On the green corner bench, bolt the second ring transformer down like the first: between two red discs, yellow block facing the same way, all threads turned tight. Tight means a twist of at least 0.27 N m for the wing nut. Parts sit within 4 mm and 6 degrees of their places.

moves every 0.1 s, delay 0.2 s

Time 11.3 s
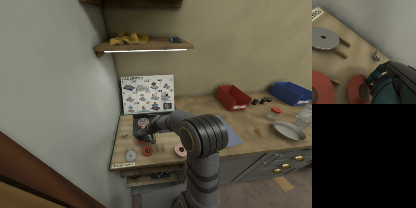C538 R478649348500600500405500531030t513510591i513568591m505537561e527552286

R527477526498500501500
R536480534
R540482539498500500500
R544483542498500501500
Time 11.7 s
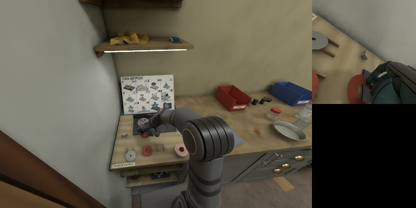C538 R485640355499600499405500531030t513510591i513568591m505537561e529553287

R544483542498500501500
R541484539498500501500
R537486535
R532491530499501500500
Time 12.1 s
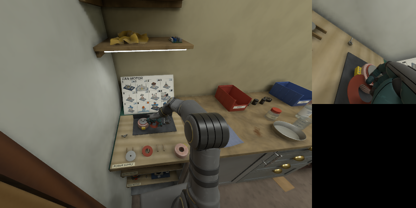C539 R500634369498600496405500531030t513510591i513568591m505537561e532557296

R528495526499501500500
R521501520
R515506514
R508507508500500500500
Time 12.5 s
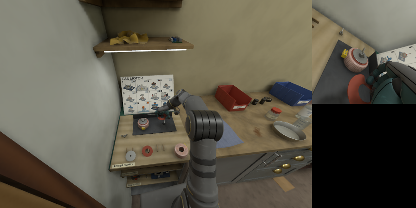C539 R511631380498600494405500531030t513510591i513568591m505537561e535562303

hold
hold
hold
R500506500
